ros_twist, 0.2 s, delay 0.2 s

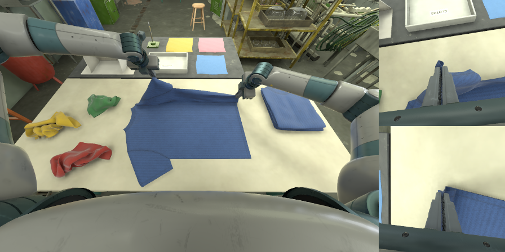R 700 -302 891, 43 0 -90, -90 0 -43, 4. L 735 199 1018, 58 -1 -82, -1 -100 0, 4. Base. Head 0 58. Camera 126 -1 1458, 53 0 -85, 0 -100 0

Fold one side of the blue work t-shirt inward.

right_twist: {linear: {x: 0.000, y: 0.000, z: 0.000}, angular: {x: 0.00, y: 0.00, z: 0.00}}
right_gripper: {position: 0.002}
left_twist: {linear: {x: 0.000, y: 0.000, z: 0.000}, angular: {x: 0.00, y: 0.00, z: 0.00}}
left_gripper: {position: 0.003}
cmd_vel: {linear: {x: 0.000, y: 0.000}, angular: {z: 0.00}}
head: {pan: 0.00, tilt: 0.00}
